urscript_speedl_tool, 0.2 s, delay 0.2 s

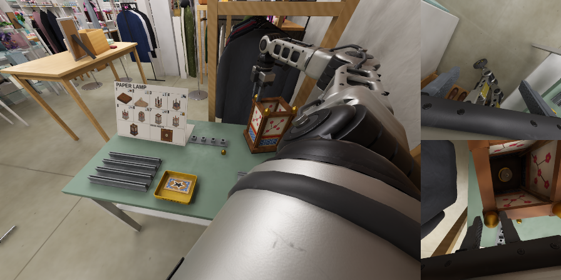R 219 321 611, 0 100 0, 20 0 -98, 33. L -410 242 -259, 0 100 0, -20 0 98, 110. Base. Head -50 45. Camera 574, 0 71 71, 100 0 0

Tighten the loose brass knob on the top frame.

speedl(in_tool([-0.003, 0.003, -0.002, 0.01, -0.02, -2.08]), a=5) # right
rq_move(179) # right
speedl(in_tool([0.000, 0.000, 0.000, 0.00, 0.00, 0.00]), a=5) # left
rq_move(0) # left
set_base([0.000, 0.000, 0.00])
set_head([0.00, 0.00])
